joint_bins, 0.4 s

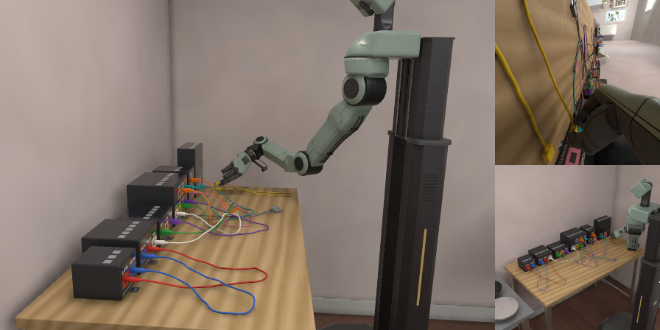R joints 61 36 64 63 -102 -147, 563 -428 56, 78 -7 -62, 13 99 4, 6, tips 19 37 148, 21 72 151, 8 53 77, -14 51 69. Torso joints 576. Base. Camera 535 1437 525, -4 -98 -20, -100 4 1

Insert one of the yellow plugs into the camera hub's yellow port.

129 127 138 130 123 136 0 128 130 128 129 126 127 128 128 128 128 128 128 128 128 128 128
